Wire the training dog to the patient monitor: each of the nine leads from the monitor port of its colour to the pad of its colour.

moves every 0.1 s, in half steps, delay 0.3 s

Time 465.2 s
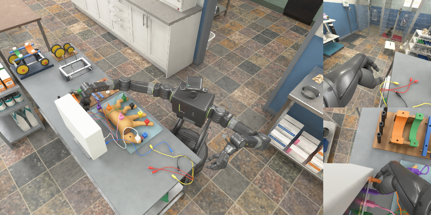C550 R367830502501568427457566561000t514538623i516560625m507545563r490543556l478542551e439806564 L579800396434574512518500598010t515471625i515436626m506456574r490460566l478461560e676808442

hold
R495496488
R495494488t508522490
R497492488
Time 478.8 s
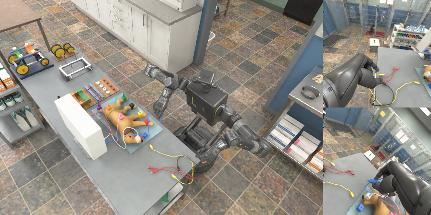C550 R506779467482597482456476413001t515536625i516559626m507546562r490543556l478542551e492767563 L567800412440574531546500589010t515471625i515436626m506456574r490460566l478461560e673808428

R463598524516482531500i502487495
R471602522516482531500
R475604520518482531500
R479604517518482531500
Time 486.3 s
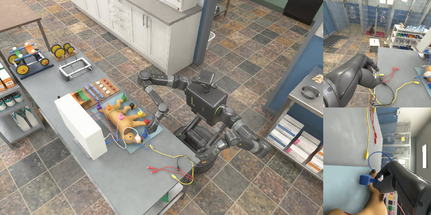C550 R485846481427568491505491400000t514538624i516560626m507545562r490543556l478542550e477797574 L567800412440574531546500589010t515471625i515436626m506456574r490460566l478461560e673808428

R496512502t506526488i505471486
R492512505t507527488i505470486
hold
R494512506
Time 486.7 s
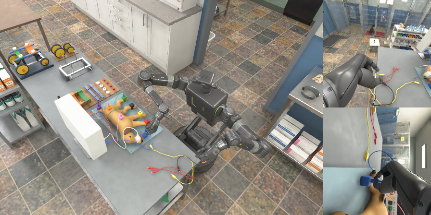C550 R485847480427567490505490401000t512539624i517560626m507545562r490543556l478542550e477798574 L567800412440574531546500589010t515471625i515436626m506456574r490460566l478461560e673808428

R497512508
hold
R498510506
R498510504
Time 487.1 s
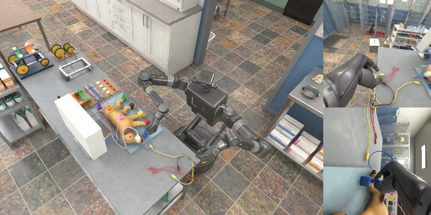C550 R485847480427567490505490401000t510539624i516560626m507545562r490543556l478542550e477798574 L567800412440574531546500589010t515471625i515436626m506456574r490460566l478461560e673808428

hold
hold
hold
R498504504
R500498502
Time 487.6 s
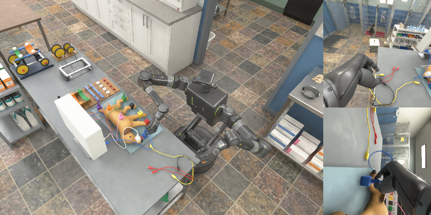C550 R485847480427567490505490401000t510539624i515560626m507545562r490543556l478542550e477798574 L567800412440574531546500589010t515471625i515436626m506456574r490460566l478461560e673808428

R500494502
R500494504
Rt506524489i505473488
Rt504516494i503481493
Rt505518493i504479492
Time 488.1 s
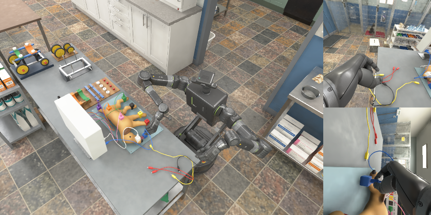C550 R485846480427568491505491400000t512538624i516559626m507545562r490543556l478542550e477798574 L567800412440574531546500589010t515471625i515436626m506456574r490460566l478461560e673808428

Rt505522491i504477490
Rt505525490i504474489
Rt503522491i500477490
Rt503524490i501474489
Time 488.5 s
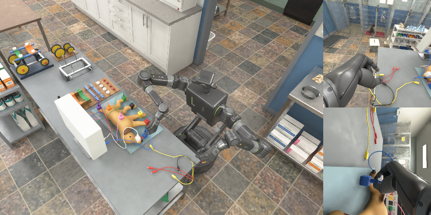C550 R485846480427568491505491401000t513538624i518560626m507545562r490543556l478542550e477797574 L567800412440574531546500589010t515471625i515436626m506456574r490460566l478461560e673808428

Rt505527488i505472487
R500496502t506528487i506471486
R500498502
R500500506t505528487
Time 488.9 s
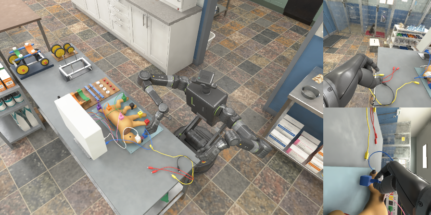C550 R485846480427568491505491400000t512538624i516559626m507545562r490543556l478542550e477797574 L567800412440574531546500589010t515471625i515436626m506456574r490460566l478461560e673808428

R499504508
R497506508t505526489i505473488
R497508508t506528487i506471486
R497510508
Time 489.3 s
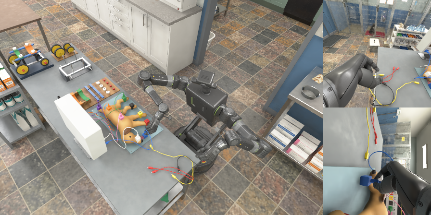C550 R485846480427568491505491401000t512538624i516559626m507545562r490543556l478542550e477797574 L567800412440574531546500589010t515471625i515436626m506456574r490460566l478461560e673808428

R497512510
R497512510t506527488i506470486
R497512510
R495514508
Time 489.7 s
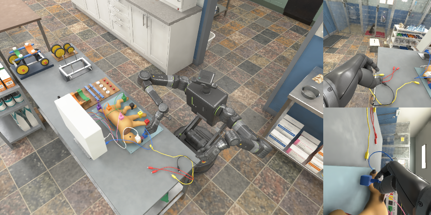C550 R485847481427567490505490401000t512539624i515560626m507545562r490543556l478542550e477798575 L567800412440574531546500589010t515471625i515436626m506456574r490460566l478461560e673808428

R494514506
R496514504
R498512506
R501512508
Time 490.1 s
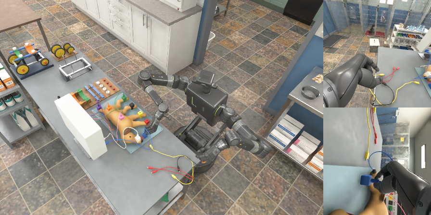C550 R485847481427567489505490401000t512539624i515560626m507545562r490543556l478542550e477798575 L567800412440574531546500589010t515471625i515436626m506456574r490460566l478461560e673808428

hold
R499510508
R497510508
hold
hold
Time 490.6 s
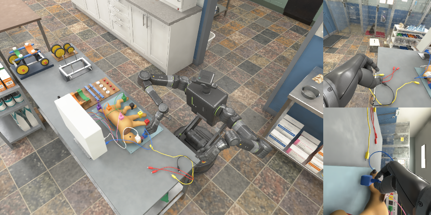C550 R485847481427567489505490401000t511539623i515560626m507545562r490543556l478542550e477799575 L567800412440574531546500589010t515471625i515436626m506456574r490460566l478461560e673808428

R498504506
R500498504
R500496502
R500494504
hold
Rt504524489i505472487
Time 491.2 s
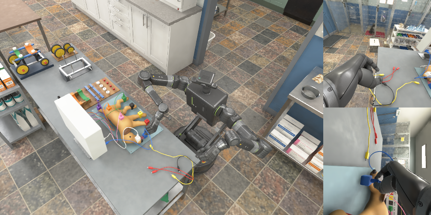C550 R485847480427568490505491401000t512539624i515560626m507545562r490543556l478542550e477798575 L567800412440574531546500589010t515471625i515436626m506456574r490460566l478461560e673808428

Rt504527488i506469486
hold
Ri505469485
Rt502514495i503484494 L482514505500492500500
R500496504t500501500i501500500 L448542509500476502500
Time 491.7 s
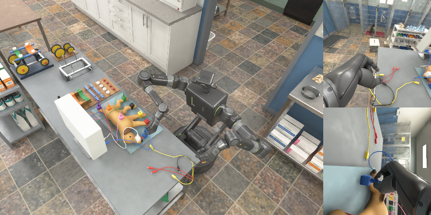C550 R485847480427568490505491401000t512539624i516560626m507545562r490543556l478542550e477798575 L567800412440574531546500589010t515471625i515436626m506456574r490460566l478461560e673808428

R510480503500502498500t500499500i500501500 L421564515500466502500
R528452504498504494500t500499500i499501500 L411572516500462504500
R534432504491508487500t500498499i499501499 L411572516498460504500
R526430502487512479500t500496500i499502500m500500501r500499501l500500501 L411574514500458504500e396502469
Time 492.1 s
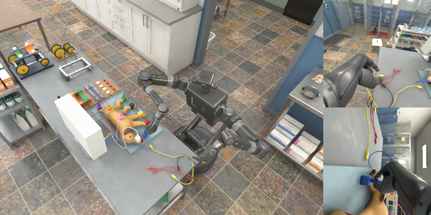C550 R485846481427568491505491400001t512538624i517562627m507545562r490543556l478542550e477798575 L561805413437574525536500593010t515471625i515436626m506456574r490460566l478461560e671808427

R512436503484516471500t501493500i499503499m500499505r500498503l500498503 L409572514500458504500
R502436504484520469500t502494500m500498507r500497505l501497504 L409572514500458504500
R500440504484520469500t502496500m500499508r500499506l500499504 L411574514498460502500
R498438502482520471500r500499504l501500503 L411572512498460502500
